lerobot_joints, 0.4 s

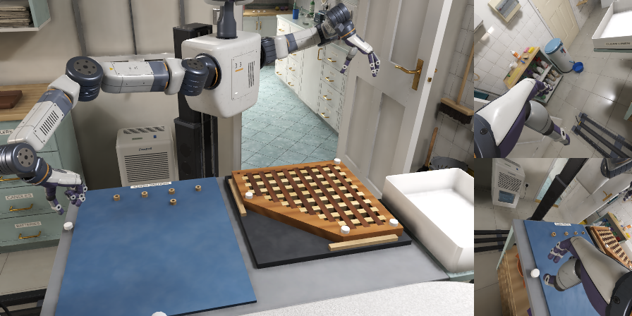R joints 65 115 -97 56 131 -106 -157, 53 -720 83, 1 1 -100, -4 100 1, 32, tips 15 23 125, 24 71 126, 6 71 125, -10 41 66, -21 39 59. L joints 103 71 -72 129 77 -101 70, 450 300 279, 0 0 -100, -96 -30 0, 96, tips 15 12 123, 21 -106 124, 4 -106 125, -13 -107 122, -28 -104 102. Torso joints 677. Base. Camera 921 -1163 700, -51 72 -48, 81 58 1
{"right_j1.pos": 65.1, "right_j2.pos": 115.2, "right_j3.pos": -97.5, "right_j4.pos": 56.0, "right_j5.pos": 131.3, "right_j6.pos": -106.2, "right_j7.pos": -157.0, "right_grip.pos": 34, "right_thumb_x.pos": 14.7, "right_thumb_y.pos": 23.5, "right_thumb_z.pos": 124.7, "right_index_x.pos": 24.1, "right_index_y.pos": 70.7, "right_index_z.pos": 125.5, "right_middle_x.pos": 6.1, "right_middle_y.pos": 70.7, "right_middle_z.pos": 125.2, "right_ring_x.pos": -9.8, "right_ring_y.pos": 40.6, "right_ring_z.pos": 65.9, "right_little_x.pos": -21.0, "right_little_y.pos": 39.4, "right_little_z.pos": 59.1, "left_j1.pos": 103.4, "left_j2.pos": 70.8, "left_j3.pos": -71.9, "left_j4.pos": 128.7, "left_j5.pos": 76.7, "left_j6.pos": -100.5, "left_j7.pos": 70.0, "left_grip.pos": 100, "left_thumb_x.pos": 15.1, "left_thumb_y.pos": 12.0, "left_thumb_z.pos": 123.1, "left_index_x.pos": 21.1, "left_index_y.pos": -105.7, "left_index_z.pos": 124.2, "left_middle_x.pos": 4.0, "left_middle_y.pos": -106.2, "left_middle_z.pos": 125.3, "left_ring_x.pos": -12.5, "left_ring_y.pos": -106.9, "left_ring_z.pos": 121.6, "left_little_x.pos": -28.1, "left_little_y.pos": -104.4, "left_little_z.pos": 102.2, "t1.pos": 677.2, "forward.pos": 0.0, "left.pos": 0.0, "turn_left.pos": 0.0}

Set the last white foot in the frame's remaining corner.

{"right_j1.pos": 67.5, "right_j2.pos": 112.3, "right_j3.pos": -103.9, "right_j4.pos": 51.4, "right_j5.pos": 131.8, "right_j6.pos": -104.2, "right_j7.pos": -161.0, "right_grip.pos": 33, "right_thumb_x.pos": 14.6, "right_thumb_y.pos": 23.9, "right_thumb_z.pos": 124.7, "right_index_x.pos": 24.1, "right_index_y.pos": 70.8, "right_index_z.pos": 125.5, "right_middle_x.pos": 6.0, "right_middle_y.pos": 70.3, "right_middle_z.pos": 125.3, "right_ring_x.pos": -9.8, "right_ring_y.pos": 40.6, "right_ring_z.pos": 65.9, "right_little_x.pos": -21.6, "right_little_y.pos": 39.5, "right_little_z.pos": 58.7, "left_j1.pos": 103.4, "left_j2.pos": 70.7, "left_j3.pos": -71.9, "left_j4.pos": 128.7, "left_j5.pos": 76.7, "left_j6.pos": -100.5, "left_j7.pos": 70.0, "left_grip.pos": 100, "left_thumb_x.pos": 15.1, "left_thumb_y.pos": 12.0, "left_thumb_z.pos": 123.1, "left_index_x.pos": 21.1, "left_index_y.pos": -105.7, "left_index_z.pos": 124.2, "left_middle_x.pos": 4.0, "left_middle_y.pos": -106.2, "left_middle_z.pos": 125.3, "left_ring_x.pos": -12.5, "left_ring_y.pos": -106.9, "left_ring_z.pos": 121.6, "left_little_x.pos": -28.1, "left_little_y.pos": -104.4, "left_little_z.pos": 102.2, "t1.pos": 677.3, "forward.pos": 0.1, "left.pos": 0.1, "turn_left.pos": 0.0}
